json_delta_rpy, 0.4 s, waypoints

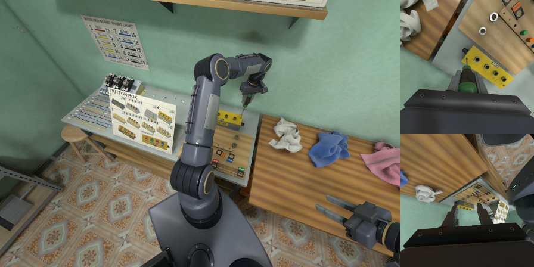R 407 -78 1033, 0 70 -71, -100 0 0, 45. L 550 466 985, -1 2 -100, -95 32 2, 29. Base. Head 60 55. Camera 8 62 1557, 29 49 -82, 86 -50 0

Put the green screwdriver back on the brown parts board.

{"right": {"position": {"x": 0.5, "y": 0.5, "z": -0.2}, "rotation": {"roll": 0.3, "pitch": 0.2, "yaw": 0.0}}, "left": {"position": {"x": 0.0, "y": 0.0, "z": 6.0}, "rotation": {"roll": -0.1, "pitch": -0.1, "yaw": 0.4}, "grip": 0.00}, "base": {"forward": -0.1, "left": 0.0, "turn_left": 0.0}}
